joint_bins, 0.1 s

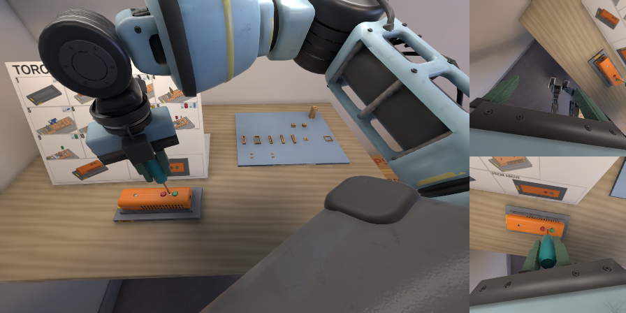R joints 144 19 -95 101 107 -88 90, 472 -36 138, 0 0 -100, -17 -99 0, 25. L joints 156 54 -91 103 114 -109 53, 468 288 265, 0 0 -100, 0 -100 0, 110. Torso joints 273. Base. Head -34 48. Camera 218 -45 412, 55 -38 -74, -56 -83 0

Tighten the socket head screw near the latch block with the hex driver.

127 129 130 128 128 126 115 1 128 128 128 128 128 128 128 255 128 128 128 128 128 128
